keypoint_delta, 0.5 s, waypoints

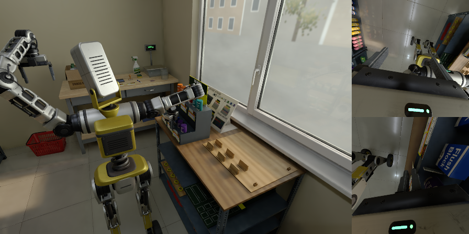R -34 769 1259, 0 100 1, 64 -1 76, 8. L -718 291 961, 0 100 0, 91 0 42, 110. Base. Camera 874, 0 48 88, 100 0 0

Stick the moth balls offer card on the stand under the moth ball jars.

R500451503497500496507500498 L500500500 B500500500
